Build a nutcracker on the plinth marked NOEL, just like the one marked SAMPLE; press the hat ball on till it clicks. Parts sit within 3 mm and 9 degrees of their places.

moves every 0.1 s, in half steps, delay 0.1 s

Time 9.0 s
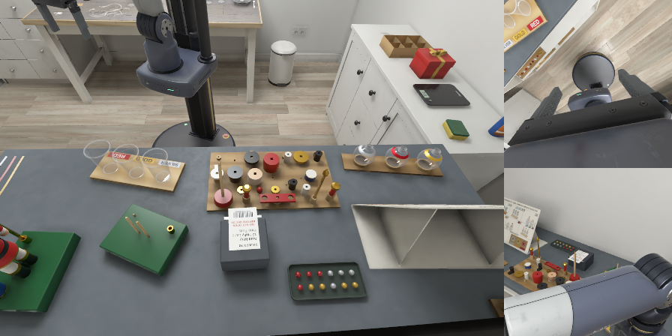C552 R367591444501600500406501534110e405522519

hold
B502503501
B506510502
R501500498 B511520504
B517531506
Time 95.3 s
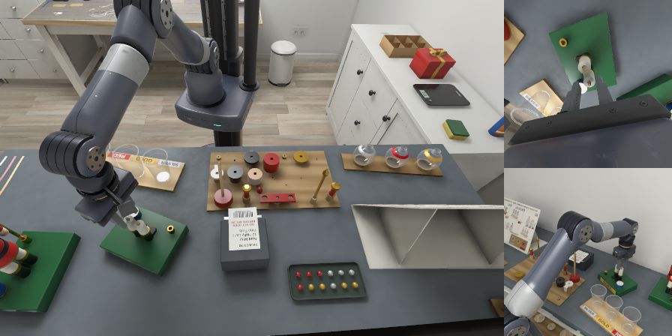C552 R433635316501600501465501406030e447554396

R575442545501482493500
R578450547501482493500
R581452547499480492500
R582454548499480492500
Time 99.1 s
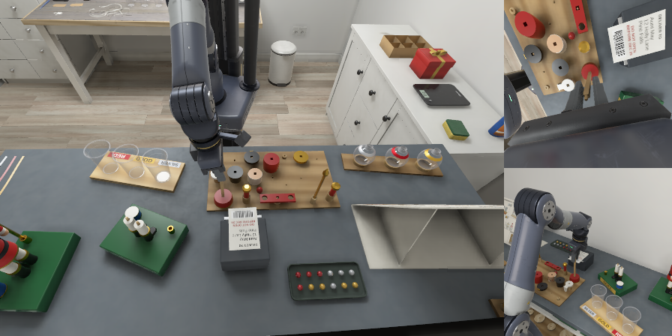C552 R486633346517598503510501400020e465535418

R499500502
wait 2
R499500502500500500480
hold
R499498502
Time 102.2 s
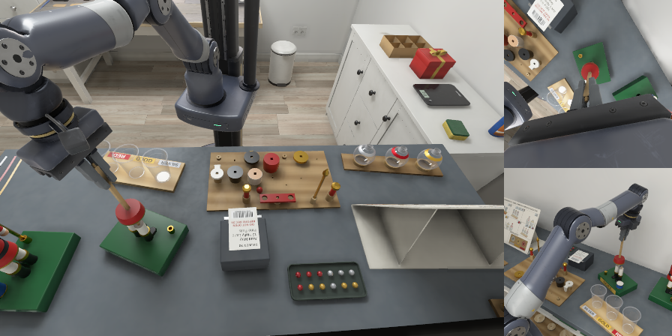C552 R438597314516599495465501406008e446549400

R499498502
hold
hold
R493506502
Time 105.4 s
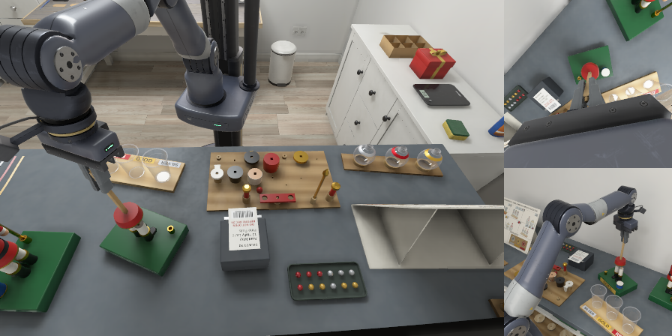C552 R436600313495599485406501534008e450543406

hold
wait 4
R499498504
hold
hold
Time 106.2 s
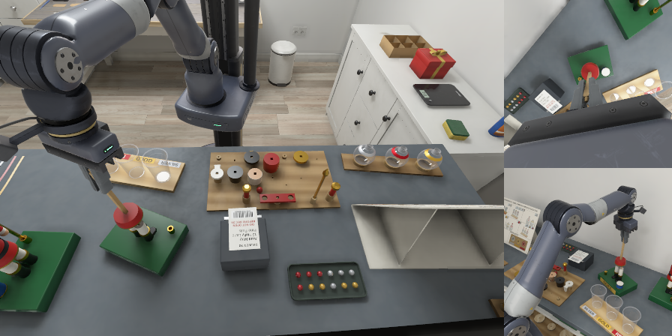C552 R436600313495599485406501535008e450543406

R500498503
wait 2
R500506503
R499514504
R499518504
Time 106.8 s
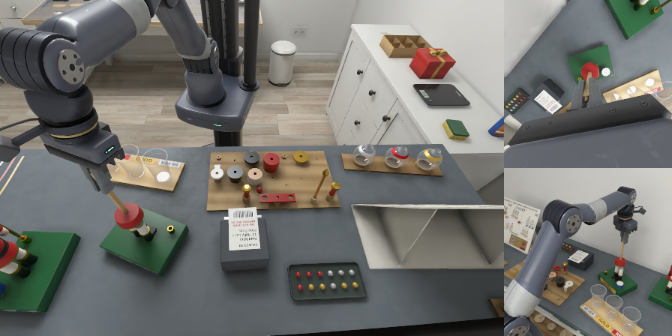C552 R436601313495599485406501535008e450543406

R499518502
R500518503
R500520503
R499522502
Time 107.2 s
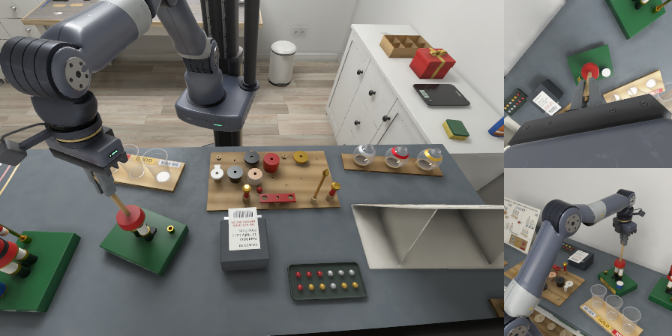C552 R436603313495599484406501535008e451543406

hold
hold
R499508502
R500496500501498498500
R499490502501488498500
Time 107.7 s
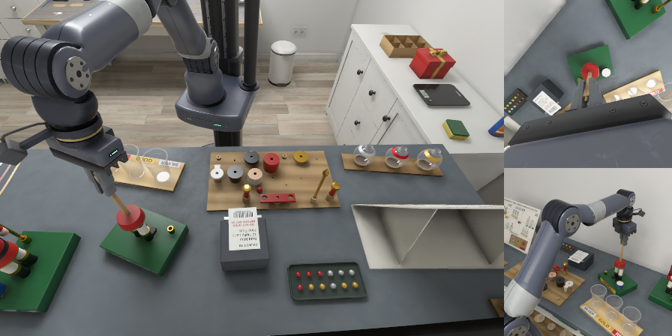C552 R436603313495599484406501535008e451543407

R499486502500476500500
R500490503500468500500
R500494503500464500500
R500496503500464500500
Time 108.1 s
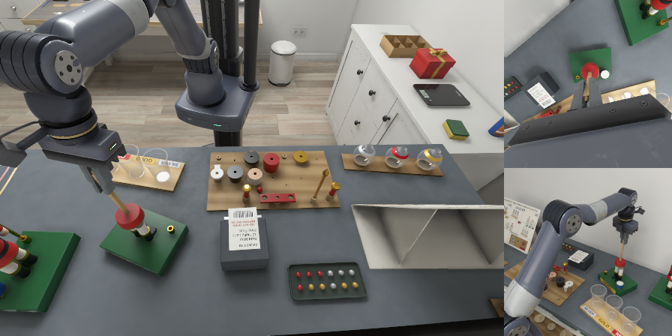C552 R436602313498599484401501516008e450543406

R500498503500464500500
R500498503500464500500
R500498503500464500500
R500498503500464500500
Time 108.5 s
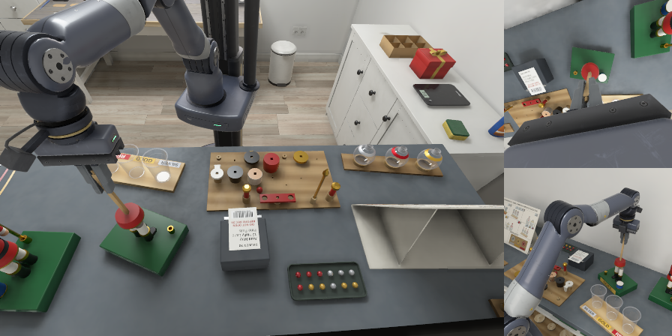C552 R436601313503599484401501488008e449543406

R500498503500464500500
R500498503500464500500
R500498503500464500500
R500498503498464499500
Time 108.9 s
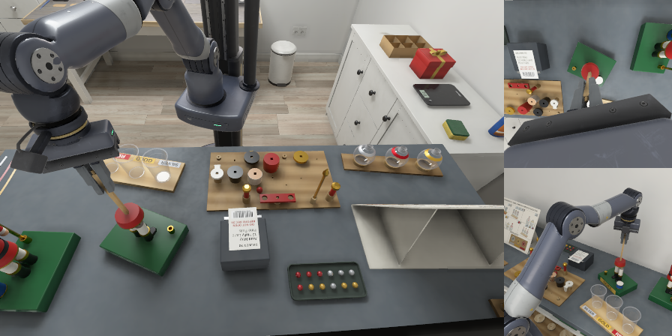C552 R436602313507599485408501461008e448544405

R500498503498464499500
R500498503500462500500
R500498503500462500500
R500498503500464500500
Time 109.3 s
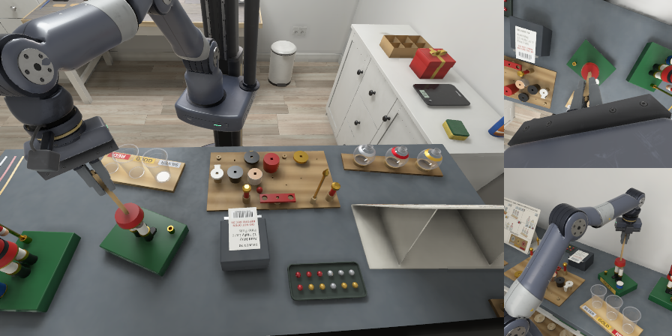C552 R437601313512599488423501437008e447546404

R499498504500464500500
R499500504500464500500
R499498504500464500500
R500498503499470502500
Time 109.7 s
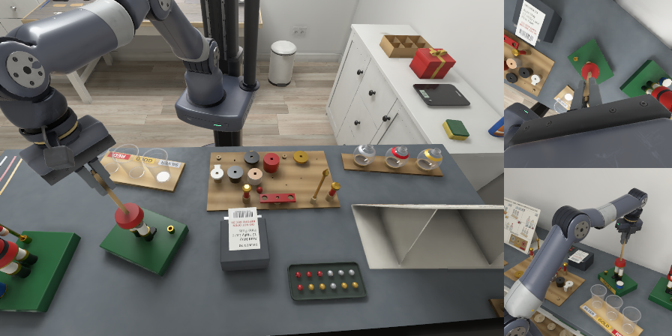C552 R436601313515599492446501416008e445549401

R500498503500474500500
R500498503500478500500
R499498504500484500500
R500498503500490500500
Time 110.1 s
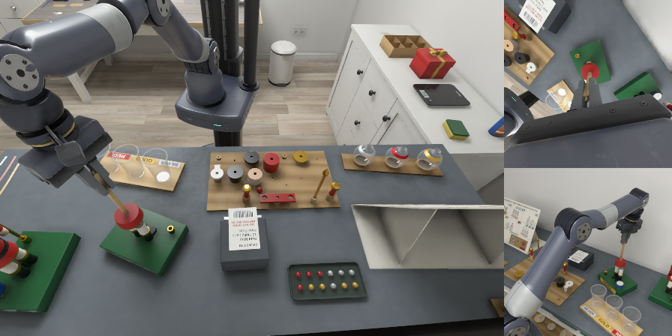C552 R437602314516599494460501408008e445550400

R499498502500492500500
hold
hold
hold
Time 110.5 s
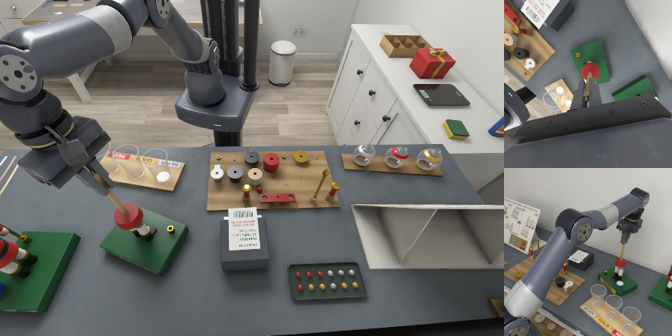C552 R436602313516599495464501407008e445551399

R502502501
R503506500
R502512501
R500512503
hold
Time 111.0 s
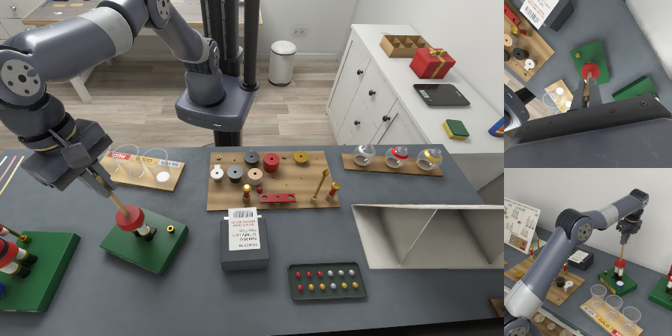C552 R437603313516599495464501407008e445551399

hold
hold
R499504502
R499508502
R499510504
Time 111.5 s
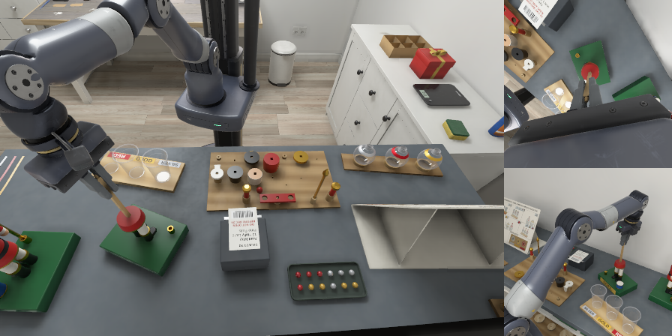C552 R437604313516599495464501407008e445551399

R499506504
hold
hold
R499500502500498500540
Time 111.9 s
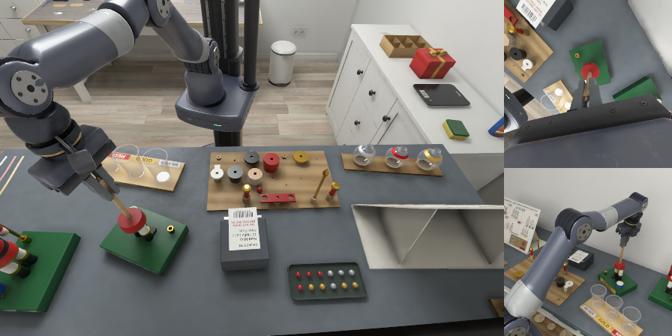C552 R437606313516599495464501407008e445551399

R500500503500498500540
R500498503500500500540
R500496503498500499539
hold
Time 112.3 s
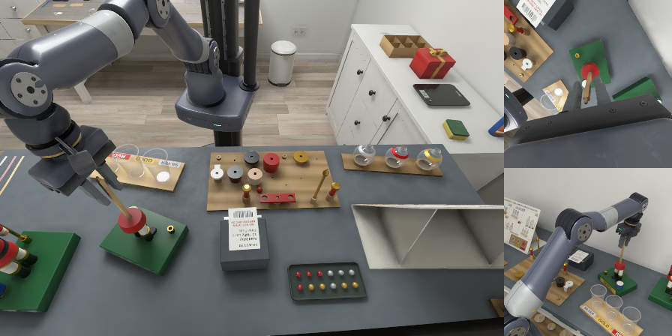C552 R437606313516599495465501406031e445551399

hold
hold
hold
R500492503
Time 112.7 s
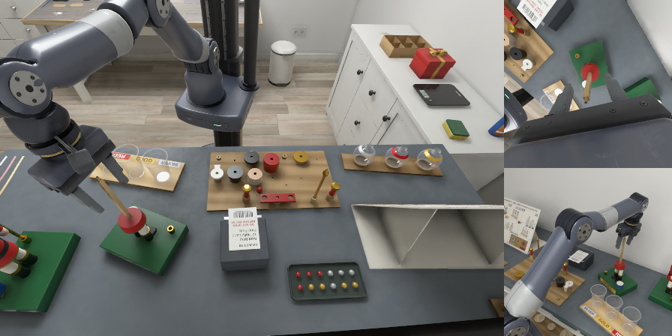C552 R437606313517598495465501406061e445551399

R500480503
R499456502
R499430502
R507426511497496503500
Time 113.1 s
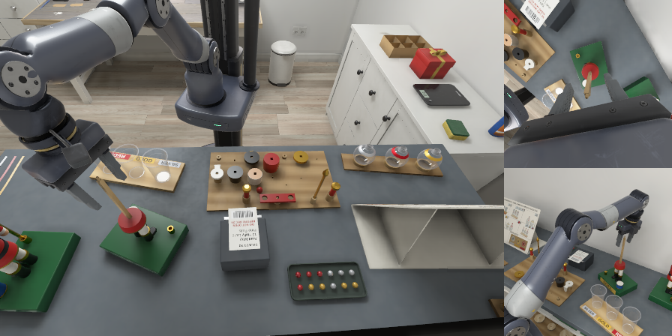C552 R437601313517598495465501406061e445551399

R522442527493486505500
R535468540488478505500
R542498546485472508500
R547518550484468510500
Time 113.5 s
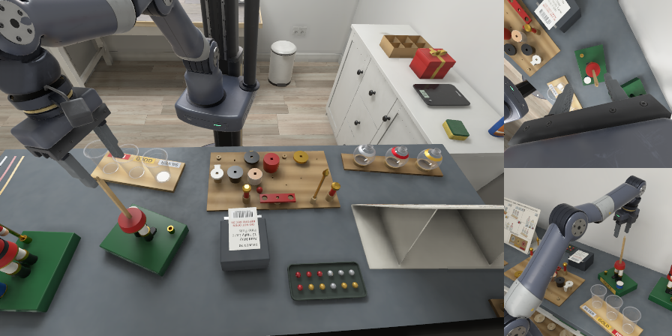C552 R441590318515599491474495404061e448544406

R550526553483466511500
R547528556484468513500
R549530554484468513500
R547532553486468514500
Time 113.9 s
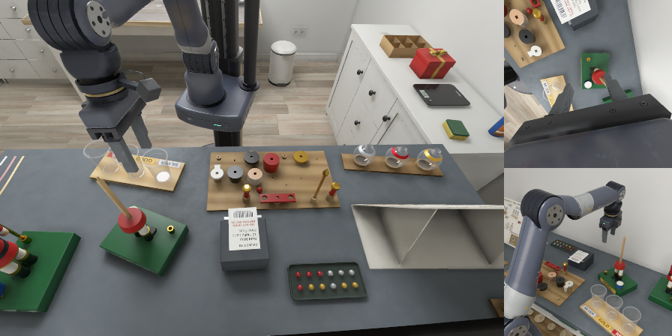C552 R452595328510598482499482402061e455532423

R547532553486468514500
R547532553487468515500
R547532553487470515500
R548534551486470517500
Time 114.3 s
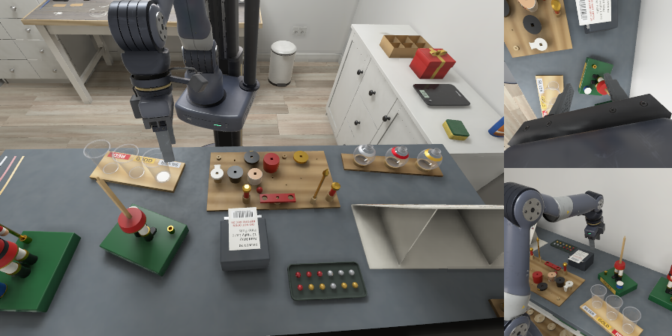C552 R462602339504596472525472407061e459526438

R548534551487468518500
R547534550489470517500
R546536551487470518500
R547536553489470519500
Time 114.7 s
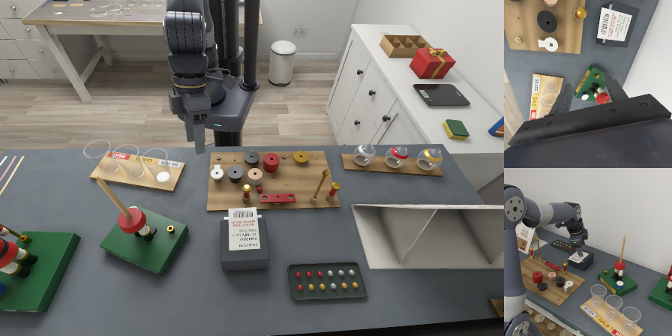C552 R473610350499593463549468419061e461523449

R548534551489470519500
R547536550490470521500
R547538550490472521500
R547540550490472521500
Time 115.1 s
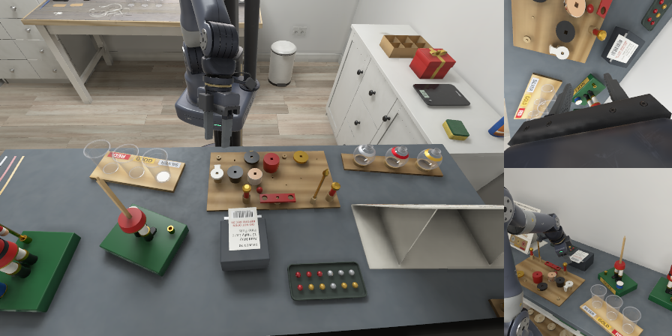C552 R484619362494589454571472436061e462523456

R547540553491472524500
R548540551491472524500
R547544550492474522500
R547548550493474523500
